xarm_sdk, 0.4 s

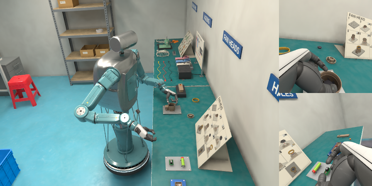R 458 -463 147, 78 38 -50, 44 -90 0, 17, tips 17 24 106, 17 69 107, 7 44 74. L 462 47 67, 19 -79 -58, -97 -24 1, 24, tips 16 -21 124, 16 -76 125, 6 -44 74. Base. Camera 737 -1438 1045, -31 81 -50, 95 31 -7
right.set_servo_cartesian([458.4, -462.9, 147.3, -179.7, -60.0, 25.9])
right.set_gripper_position(150)
right.move_thumb(17.1, 24.4, 106.1)
right.move_index(17.2, 69.0, 107.2)
right.move_middle(6.6, 43.7, 74.0)
left.set_servo_cartesian([462.2, 47.2, 66.6, 178.6, -54.4, -74.7])
left.set_gripper_position(212)
left.move_thumb(16.1, -21.1, 124.0)
left.move_index(16.3, -76.3, 125.3)
left.move_middle(6.1, -43.7, 74.0)
base.move(0.0, 0.0, 0.0)

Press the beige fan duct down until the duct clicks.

right.set_servo_cartesian([458.7, -462.8, 147.8, -179.7, -60.0, 25.9])
right.move_thumb(17.0, 24.4, 106.1)
right.move_index(17.2, 69.2, 107.3)
right.move_middle(6.7, 43.7, 74.1)
left.set_servo_cartesian([461.0, 45.6, 75.2, 177.0, -54.0, -73.5])
left.set_gripper_position(337)
left.move_thumb(14.2, -10.0, 124.1)
left.move_index(14.6, -80.2, 125.3)
left.move_middle(6.6, -43.7, 74.2)
base.move(0.1, 0.1, 0.0)
